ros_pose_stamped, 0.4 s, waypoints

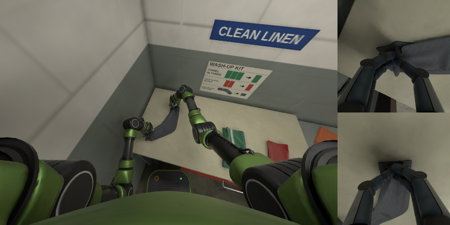R 670 -46 890, 0 0 -100, -17 -99 0, 0, tips 0 -8 145, 12 5 147, -12 4 147. L 422 156 889, 0 0 -100, 37 -93 0, 0, tips 0 7 145, 12 -5 146, -12 -5 147. Base. Camera 103 1 1707, 53 0 -85, 1 -100 0
right_pose: {position: {x: 0.6695, y: -0.0465, z: 0.8900}, orientation: {x: 0.997, y: -0.083, z: 0.000, w: 0.002}}
right_gripper: {position: 0.0000}
right_thumb: {thumb_x: 0.0000, thumb_y: -0.0081, thumb_z: 0.1454}
right_index: {index_x: 0.0115, index_y: 0.0045, index_z: 0.1466}
right_middle: {middle_x: -0.0115, middle_y: 0.0036, middle_z: 0.1469}
left_pose: {position: {x: 0.4220, y: 0.1559, z: 0.8885}, orientation: {x: 0.982, y: 0.191, z: -0.001, w: 0.001}}
left_gripper: {position: 0.0000}
left_thumb: {thumb_x: 0.0000, thumb_y: 0.0072, thumb_z: 0.1455}
left_index: {index_x: 0.0115, index_y: -0.0046, index_z: 0.1463}
left_middle: {middle_x: -0.0115, middle_y: -0.0051, middle_z: 0.1471}
base: {forward: 0.0000, left: 0.0000, turn_left: 0.000}

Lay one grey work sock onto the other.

right_pose: {position: {x: 0.6696, y: -0.0464, z: 0.8898}, orientation: {x: 0.997, y: -0.083, z: 0.000, w: 0.003}}
right_gripper: {position: 0.0398}
right_thumb: {thumb_x: 0.0000, thumb_y: -0.0309, thumb_z: 0.1449}
right_index: {index_x: 0.0115, index_y: 0.0275, index_z: 0.1462}
right_middle: {middle_x: -0.0115, middle_y: 0.0294, middle_z: 0.1465}
left_pose: {position: {x: 0.4221, y: 0.1562, z: 0.8884}, orientation: {x: 0.982, y: 0.191, z: -0.001, w: 0.001}}
left_gripper: {position: 0.0448}
left_thumb: {thumb_x: 0.0000, thumb_y: 0.0332, thumb_z: 0.1456}
left_index: {index_x: 0.0115, index_y: -0.0308, index_z: 0.1467}
left_middle: {middle_x: -0.0115, middle_y: -0.0309, middle_z: 0.1466}
base: {forward: 0.0001, left: -0.0002, turn_left: 0.000}
